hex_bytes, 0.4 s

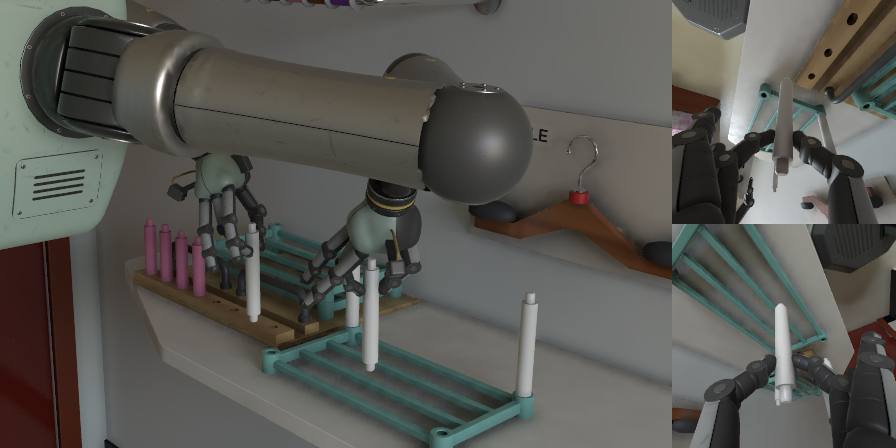R 54 417 1199, -10 89 45, -98 -1 -21, 14, tips 0 -16 144, 23 89 140, 0 15 145, -23 82 144. L -119 419 1386, 41 89 -19, 45 -1 89, 13, tips 0 16 144, 23 -77 145, 0 -15 145, -23 -77 145. Base. Camera 593, 0 27 96, 100 -2 0

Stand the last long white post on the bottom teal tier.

BCF63B5E98F38069D1FFF8008008008008008008008008008008008006286688B476E7FE6C5FFF800800800800800800800800800800800800800800800
